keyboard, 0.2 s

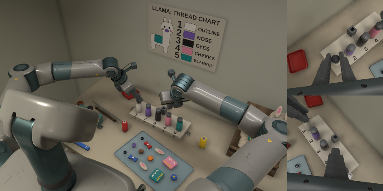R 112 781 824, -10 87 49, 98 0 20, 0. L -31 810 918, 45 87 22, 44 0 -90, 22. Base. Camera 921, -1 65 76, 100 1 0

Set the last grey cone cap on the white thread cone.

L> f4 s1 x10
